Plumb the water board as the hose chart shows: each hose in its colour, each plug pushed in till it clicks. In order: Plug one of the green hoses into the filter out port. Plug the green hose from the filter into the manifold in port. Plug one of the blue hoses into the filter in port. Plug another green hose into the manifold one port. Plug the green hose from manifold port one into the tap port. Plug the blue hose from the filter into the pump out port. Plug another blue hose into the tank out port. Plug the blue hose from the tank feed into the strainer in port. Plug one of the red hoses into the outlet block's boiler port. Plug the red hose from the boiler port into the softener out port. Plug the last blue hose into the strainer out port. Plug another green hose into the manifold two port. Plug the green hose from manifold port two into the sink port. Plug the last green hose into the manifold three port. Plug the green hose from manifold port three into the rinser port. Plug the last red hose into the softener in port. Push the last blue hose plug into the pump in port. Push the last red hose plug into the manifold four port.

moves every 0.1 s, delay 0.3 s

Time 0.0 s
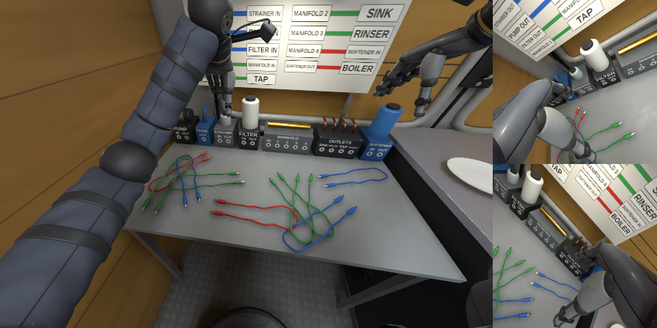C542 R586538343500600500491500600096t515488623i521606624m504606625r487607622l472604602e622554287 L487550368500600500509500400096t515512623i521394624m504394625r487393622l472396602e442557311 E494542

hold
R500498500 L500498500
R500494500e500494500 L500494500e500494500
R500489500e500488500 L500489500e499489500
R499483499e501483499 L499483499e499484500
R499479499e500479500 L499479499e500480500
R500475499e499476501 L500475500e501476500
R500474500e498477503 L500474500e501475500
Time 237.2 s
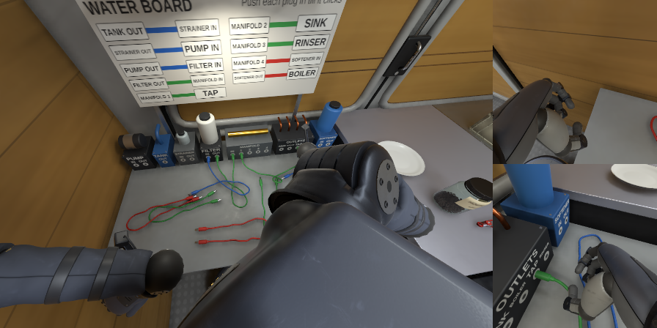C555 R572659373481586548598514514011t517529607i517566608m506543574r490540566l479539560e598603281 L422637252463587533566500576014t518474606i517433607m506456575r490460566l479461560e397552246 E451554

hold
L500500500
hold
hold
hold
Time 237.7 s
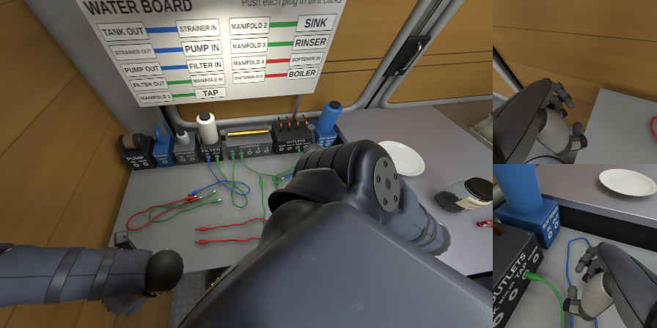C555 R574654367481586548598514514014t517527607i517567608m506543574r490540566l478539560e599602271 L422637252463587533566500576014t518474606i517433607m506456575r490460566l479461560e397552246 E451554

R497500500500499500500
R490503502500498501500
R480505504499495502500
R470508506499492503500
R460509507500489505500e494508515
R450510507500487506500e492509518
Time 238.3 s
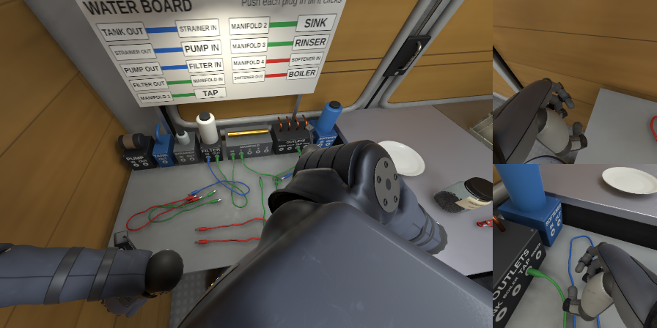C555 R570655368479586547598515516014t517527607i517567608m506543574r490540566l478539560e598603272 L422637252463587533566500575014t518474606i517433607m506456575r490460566l479461560e397552246 E451554

R441509507500485506500e489511522
R433507506500482506500e487512525
R427505503501479507500e486511527
R423503500501478507500e485510529
R420500496502476507500e483508532
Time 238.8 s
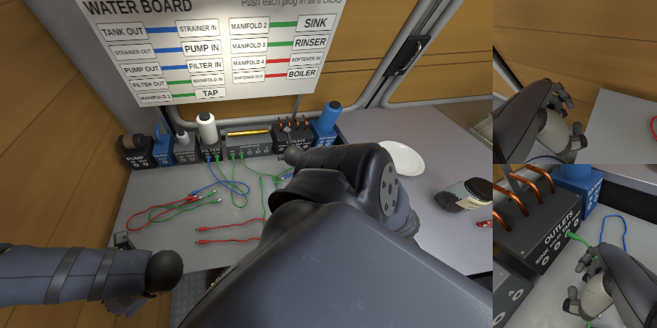C555 R539660372458582538587525542014t517527607i517567608m506543574r490540566l478539560e592609284 L422637252463587533566500576014t518474606i517433607m506456575r490460566l479461560e397552246 E451554

R419496492503475506500e482505534
R421493487504474505500e481503535
R425492483505473505500e481500535
R431491479505472504500e481497536
R438491477506473502500e482493536
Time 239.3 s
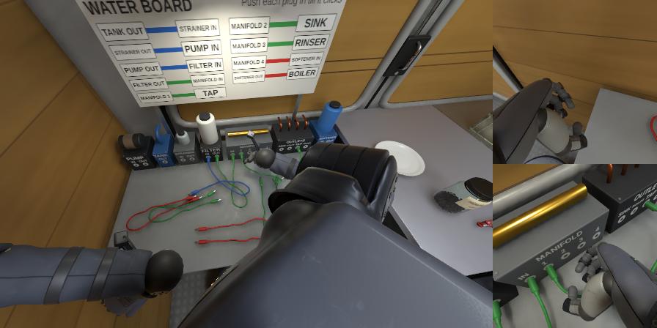C555 R494659368436575517556530577014t517527607i517567608m506543574r490540566l478539560e582614302 L422637252463587533566500576014t518474606i517433607m506456575r490460566l479461560e397552246 E451554

R446492476507473501500e482490536
R455494475507474500500e484487534
R464496476507476499500e485485532
R472498478507477498500e487482530
R480500481507479497500e489481528
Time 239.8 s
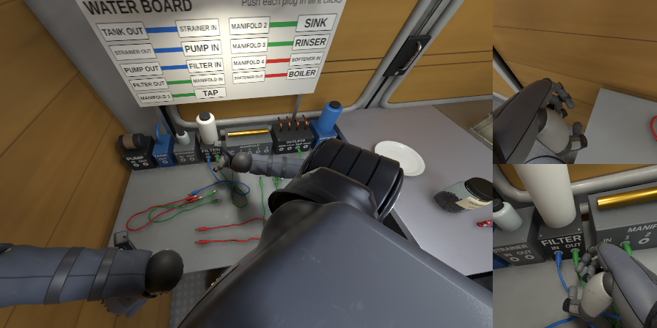C555 R463655356431573494515521597014t517527607i517567608m506543574r490540566l478539560e573612318 L422637252463587533566500576014t518474606i517433607m506456575r490460566l479461560e397552246 E451554

R487502484507481497500e491480525
R493504488507482497500e493479522
R498506491506484496500e494480519
R502506494506487495500e495482516
R504505496505489496500e497483513
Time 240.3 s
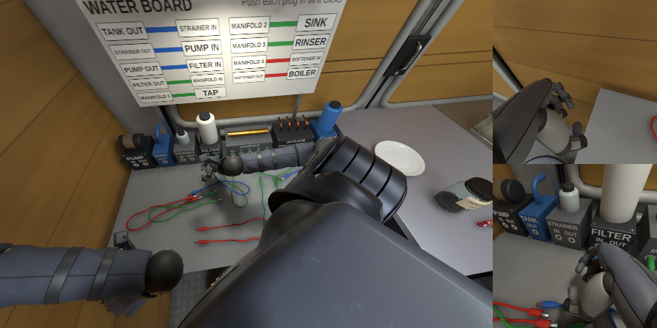C555 R451656344442579478473506596014t517527607i517567608m506543574r490540566l478539560e565600336 L422637252463587533566500575014t518474606i517433607m506456575r490460566l479461560e397552246 E451554

R505505498504490496500e498485511
R506505499503492497500e499487509
R506505500503494497500e499489507
R505503501502496498500e499492505
R504502500501497499500e500495503
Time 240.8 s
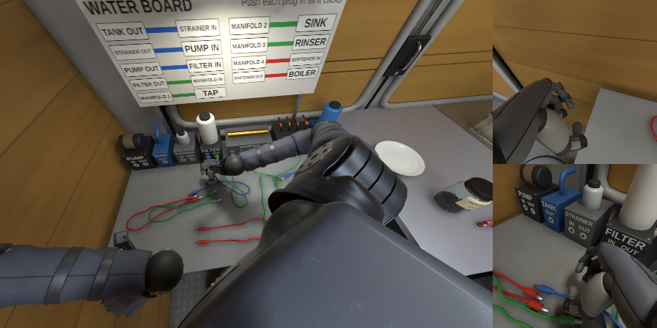C555 R453659342453585475455501589014t517527607i517567608m506543574r490540566l478539560e563593342 L422637252463587533566500576014t518474606i517433607m506456575r490460566l479461560e397552246 E451554

Re500496502
hold
hold
hold
R493509496500500499500t500502500i500498500
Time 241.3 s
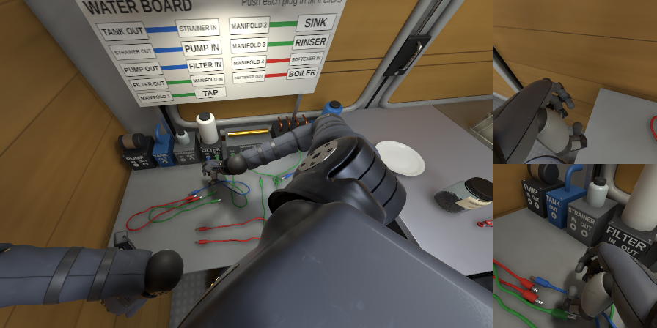C555 R456661342456586475450500586014t517527607i517567608m506543574r490540566l478539560e563589344 L422637252463587533566500576014t518474606i517433607m506456575r490460566l479461560e397552246 E451554

R487518492t500502499i500498499
R486524491t501507497i501493497m500500498r500500498l500501498
R487526492t500501499i500498499m500501500r499500500l501500500
R491523494t500505498i501494498m500500499r500500499l501500499
R496519497t500499502i500500502m500500501r500500501l500500501
R500517499t500501500i500497500r500501500l500501500
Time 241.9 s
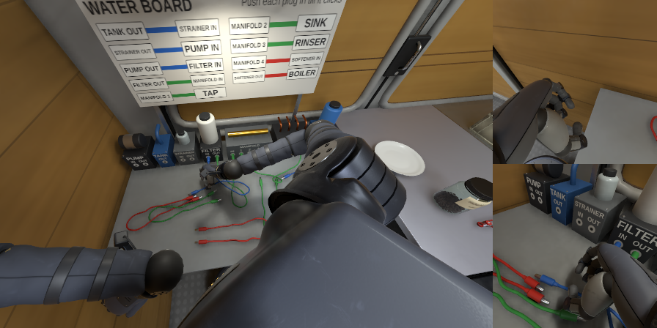C555 R451669339457587475450501586007t518531605i518563606m506543573r490540565l478539559e557598341 L422637252463587533566500576014t518474606i517433607m506456575r490460566l479461560e397552246 E451554

R500514499t500498502i499502502r500500501l500500501
R500509499m500500501
hold
hold
Rt500503501i501497501
